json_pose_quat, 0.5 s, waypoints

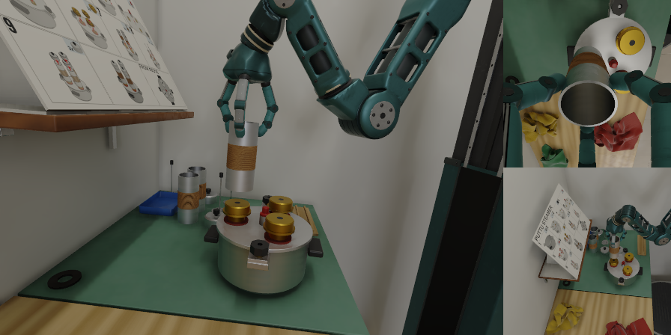R 457 41 299, 2 0 -100, -82 58 -1, 54, tips 0 -35 152, 32 18 152, -31 18 153. Base. Camera 422 568 341, 2 -97 -22, -100 -4 7
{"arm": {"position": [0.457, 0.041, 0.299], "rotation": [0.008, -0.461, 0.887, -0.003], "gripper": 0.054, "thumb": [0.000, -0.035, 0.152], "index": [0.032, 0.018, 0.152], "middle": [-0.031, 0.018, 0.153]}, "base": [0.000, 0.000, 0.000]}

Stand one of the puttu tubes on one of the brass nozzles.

{"arm": {"position": [0.458, 0.062, 0.292], "rotation": [0.002, -0.575, 0.818, -0.002], "gripper": 0.040, "thumb": [0.000, -0.027, 0.150], "index": [0.019, 0.012, 0.149], "middle": [-0.018, 0.010, 0.149]}}
